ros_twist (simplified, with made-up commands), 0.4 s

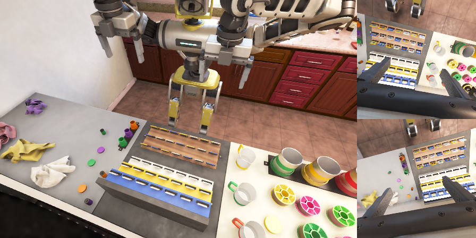R 381 -136 451, 0 0 -100, 0 100 0, 110. L 362 182 409, 0 0 -100, 0 100 0, 110. Base. Camera 790 205 714, -60 -24 -76, -33 94 -3

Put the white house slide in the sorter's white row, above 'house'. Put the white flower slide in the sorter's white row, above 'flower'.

right_twist: {linear: {x: 0.000, y: 0.000, z: 0.000}, angular: {x: 0.00, y: 0.00, z: 0.00}}
right_gripper: {position: 0.110}
left_twist: {linear: {x: 0.000, y: 0.000, z: 0.000}, angular: {x: 0.00, y: 0.00, z: 0.00}}
left_gripper: {position: 0.110}
cmd_vel: {linear: {x: 0.062, y: 0.000}, angular: {z: 0.029}}
